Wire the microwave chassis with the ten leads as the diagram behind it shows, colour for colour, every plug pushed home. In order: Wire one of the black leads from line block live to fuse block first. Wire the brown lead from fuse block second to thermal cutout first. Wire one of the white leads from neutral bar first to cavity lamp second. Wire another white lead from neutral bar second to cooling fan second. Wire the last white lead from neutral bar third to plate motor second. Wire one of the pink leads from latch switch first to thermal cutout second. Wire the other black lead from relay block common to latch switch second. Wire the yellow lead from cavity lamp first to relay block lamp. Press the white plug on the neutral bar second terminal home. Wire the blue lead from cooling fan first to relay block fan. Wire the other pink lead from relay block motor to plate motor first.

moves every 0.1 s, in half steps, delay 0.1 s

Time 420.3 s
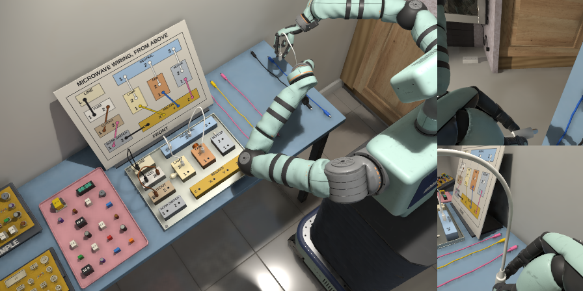C561 R533782496480575437406503534002t513529604i513549605m505538554e635744497 L545782478460575552425505434001t514470604i513451606m506462553e505781389

R502498499
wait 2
R503496498
B500505500
B499514500
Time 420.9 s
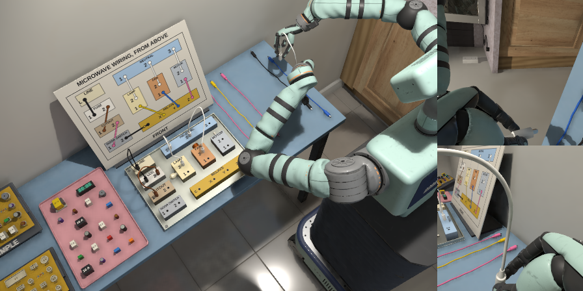C561 R533782496480575437406503534002t513529604i513549605m505538554e635744497 L545782478460575552425505434001t514470604i513451606m506462553e505781389

B498525500
B498535500
B497544500
B497552500
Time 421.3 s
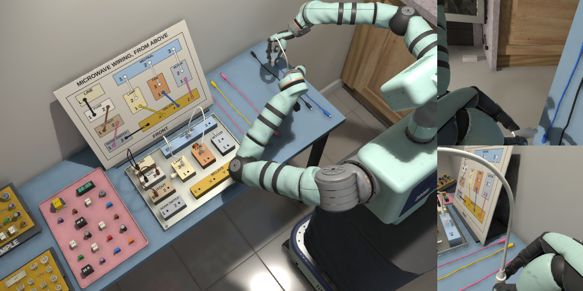C561 R524782488480575437406503534002t513529604i513549605m505538554e627744491 L536782470460575552425505434001t514470604i513451606m506462553e497781382

B497558500
B496561500
B495564500
B496565500
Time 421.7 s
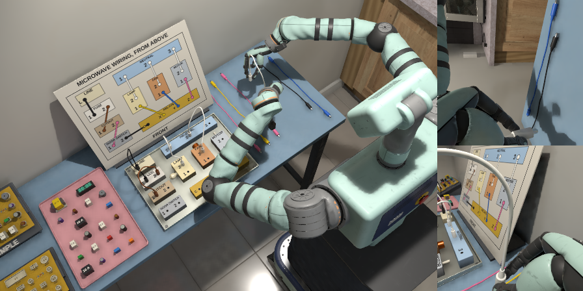C561 R503783472480575437406503534002t513529604i513549605m505538554e608744475 L515783454460576552425505434001t514470604i513451606m506462553e477781367

Lt500491497i502511496 B496564500
B496561500
B496555500
B497548500
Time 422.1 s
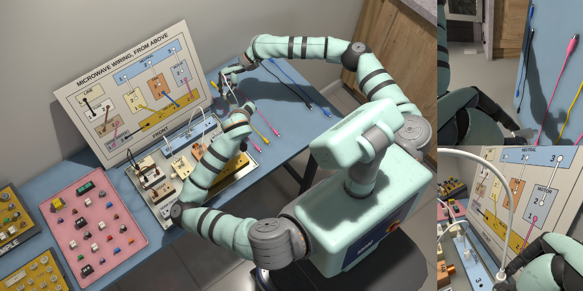C561 R481783454480575437406503534002t513529604i513549605m505538554e586744457 L493782435460575552425505434001t513471604i513451605m506462553e455781349

B498541500
B498531500
B498521500
B499510500
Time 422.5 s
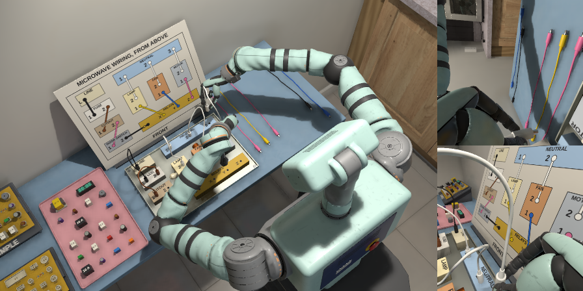C561 R468783443480575437406503534002t513529604i513549605m505538554e572744446 L480783425460576552425505434001t513471604i513451605m506462553e441781338

hold
hold
hold
hold
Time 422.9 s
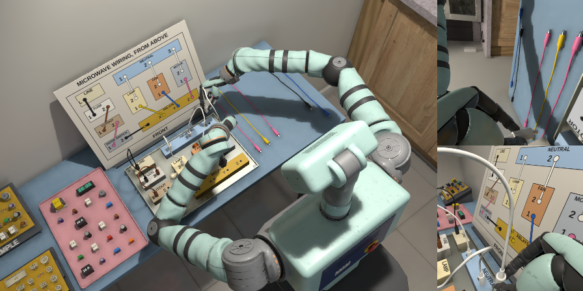C561 R468783443480575437406503534002t513529604i513549605m505538554e570745444 L480782425460575552425505434001t513471604i513451605m506462553e439781336

hold
hold
hold
hold
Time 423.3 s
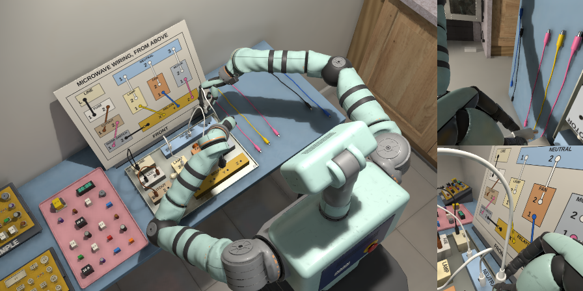C561 R467782443480575437406503534002t513529604i513549605m505538554e570744444 L479782424460575552425505434001t513471604i513451605m506462553e439781336

R505528502 L505528504
R506560503503500501500 L504556507
R505564504 L504560507
R504556502503500501500t500507498i501493498 L506554506
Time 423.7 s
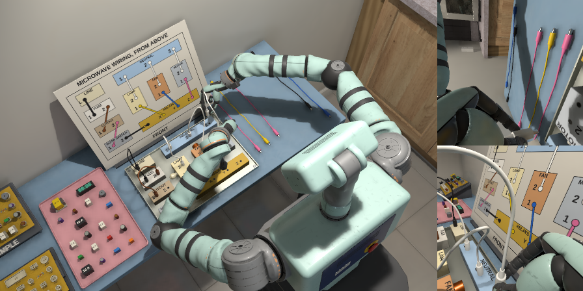C561 R468791444480576438406503534002t513529604i513549605m505538554e570749444 L480791426460576552425505434001t513471604i513451605m506462553e441785335

R505546502 L504544502t502490497
R504534500 L503534498
R503518498 L503518498
hold
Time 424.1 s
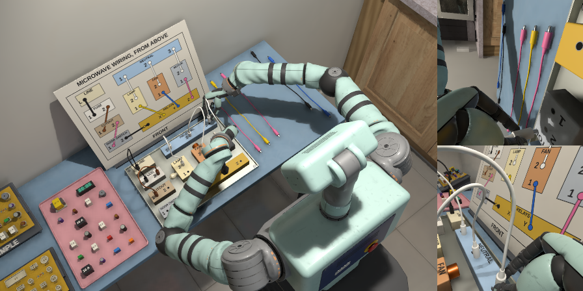C561 R469801444480576439406502534002t513529604i513549605m505538554e569756443 L480800427460575552425505434001t514471604i513451605m506462553e444790332

hold
R501496497
hold
hold
R501496497
hold
R501496497
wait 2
R502498496508500502500 L501502497498500504500
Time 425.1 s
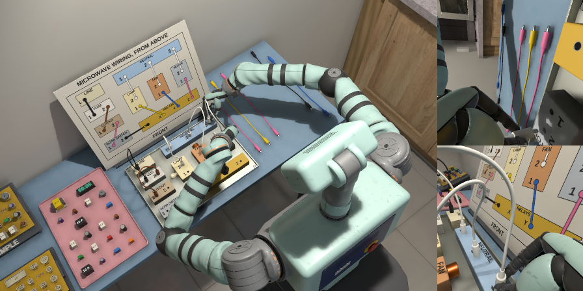C561 R468801444480576439406502534002t513529604i513549605m505538554e569756443 L480800427460575552425505434001t514471604i513451605m506462553e444791332

R502500496515500503500 L501506497495500507500
R502502496511500503500 L502504496
R501504497 L501504497498500501500
R501504497 L502504499
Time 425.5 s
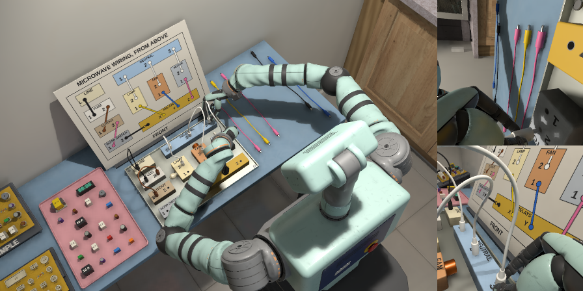C561 R468802444478580444406498534002t512529604i513549605m505538554e570755443 L480802427457575550425501434001t514471604i513451605m506462553e444790332

R501504497 L502504499
R502504499 L501504497
R502504499t501507498 L499504498
R503504498t502508498i502491497 L499506498
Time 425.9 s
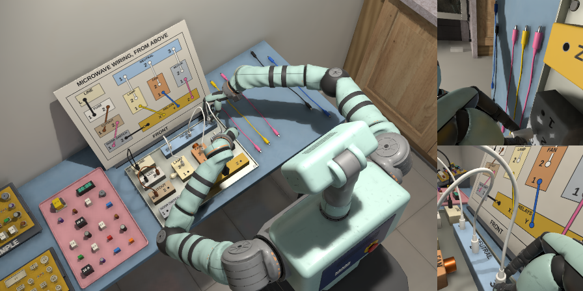C561 R468803444478580444406498534002t513529604i513549605m505538554e570757443 L480803426458576550424501434001t513471604i513451605m506462553e444791332

R502504499t502510497i502490496 L497506499
R502504499t501511497i502488496m500500499 L497504499
Rt501513496i502487495
Rt501514495i502486495
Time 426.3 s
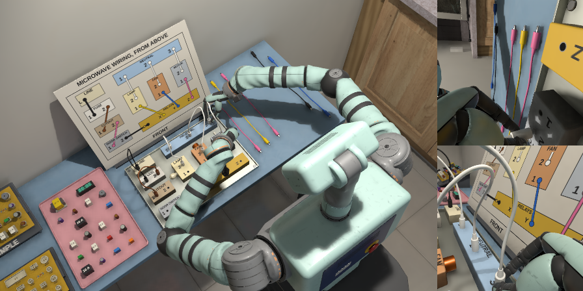C561 R469804444478580444406498534001t514529604i514548605m505538554e570757443 L480804426458575550424501434001t512471604i513451605m506462553e444791331

hold
L499502498
R502502499t500513495
R500504500
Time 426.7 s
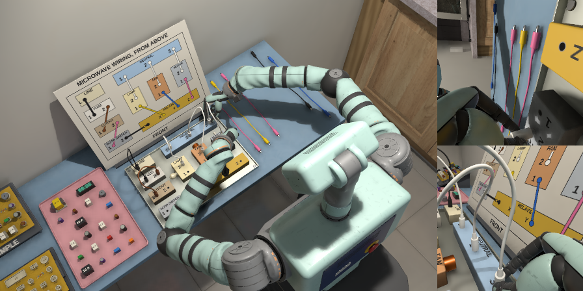C561 R469804444478580444406498534001t514530604i515548606m506538553e570757443 L480804426458575550424501434001t512471604i513451605m506462553e444791331

R500506500
R502506499e495498498
hold
hold
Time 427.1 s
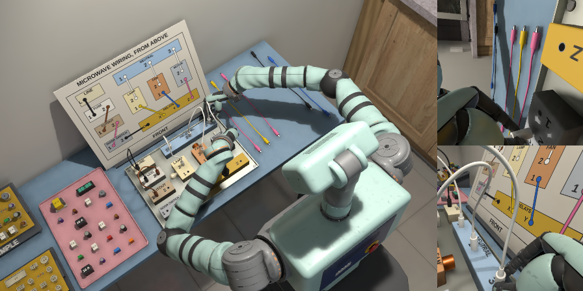C561 R469804445478580444406498534001t514530604i515548606m506538553e570757443 L480804426458575550424501434001t513471604i513451605m506462553e444791331

hold
R501500497
R501498497t500510497i501489496
Rt500503499i500496499
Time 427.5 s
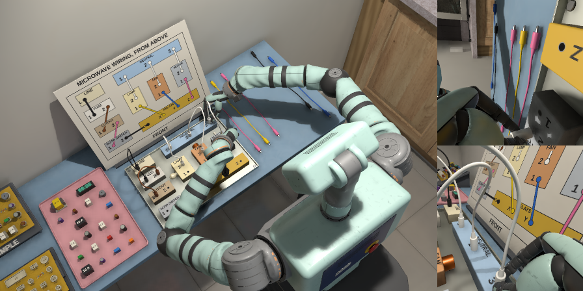C561 R469804445478580444406498534001t514530604i515548606m506538553e570757443 L480804426458575550424501434001t513471604i513451605m506462553e444791331

Rt500499500i500501500
Rt500499500i500501500
Rt500499500i500502500
Rt500498500i500502500
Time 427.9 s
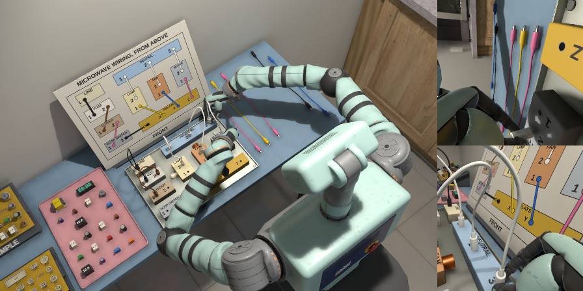C561 R469804445478580444406498534003t514528604i514550606m506538553e570756443 L480804426458575550424501434001t513471604i513451605m506462553e444791331

Rt500497500i500503500
hold
Rt500499500i499502500m500499504
Rm500499506
Rt500499500m500499506
Rt499499500m500500504
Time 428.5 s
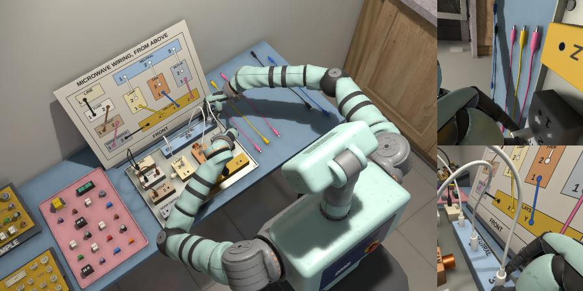C561 R469805445478580444406498534007t513525604i514554606m506537556e570756443 L480804426458575550424501434001t513471604i513451605m506462553e444791331

Rm500500504 Lt504490497
Rm500500502
Rm500500502
R499496498
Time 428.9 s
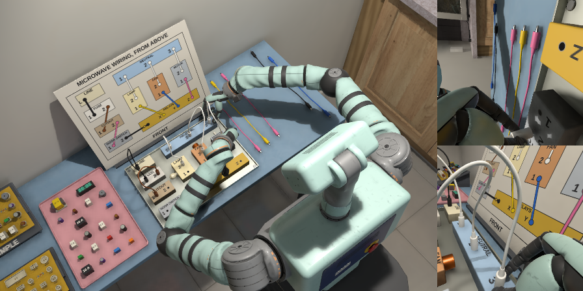C561 R469805445478580444406498534008t513525604i513554606m506536561e570756443 L480804426458575550424501434001t513471604i513451605m506462553e444791331

R500492496
R499488494
R499492494
hold
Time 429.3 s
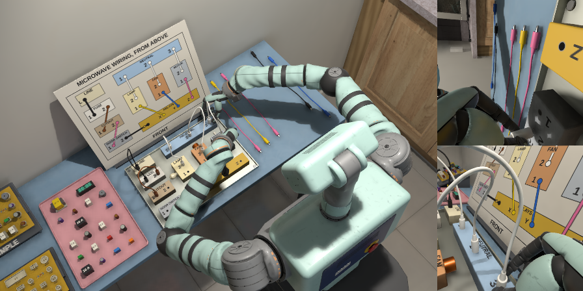C561 R468803444478580444406498534008t513525604i513554606m506536562e570756443 L480804426458575550424501434001t513471604i513451605m506462553e444791331

hold
R502496499
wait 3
R503496501
hold
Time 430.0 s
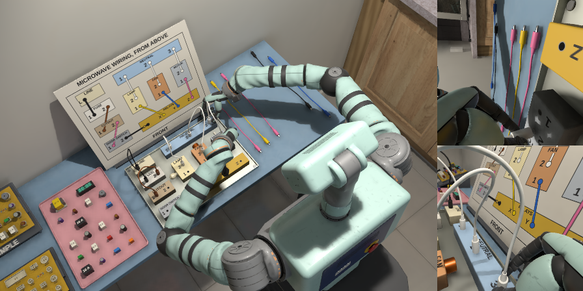C561 R468803444478580444406498534008t513525604i513554606m506536562e570756443 L480804426458575550424501434001t513471604i513451605m506462553e444791331

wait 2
Rt500504500i500493499
hold
Rt500504500i500494500
Rt500501500i500499500
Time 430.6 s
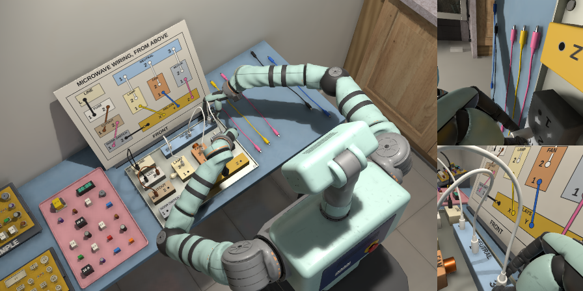C561 R468803444478580444406498534004t513527604i513550605m506536562e570755443 L480804426458575550424501434001t513471604i513451605m506462553e444791331

R501498497t501504499i501496499
Rt501508498i502492497m500500498
Rt501510497i502489496m500500497
hold
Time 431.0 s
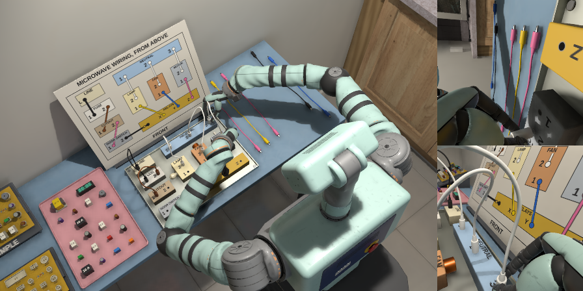C561 R468803444478580444406498534002t513528604i514548605m506537561e570756443 L480804426458575550424501434001t513471604i513451605m506462553e444791331

Rt501511497i501489496m500500497
hold
Rm500500497
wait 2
Rm500500498 L502504499t503483494i503516493
L502506499t504476490i504523489
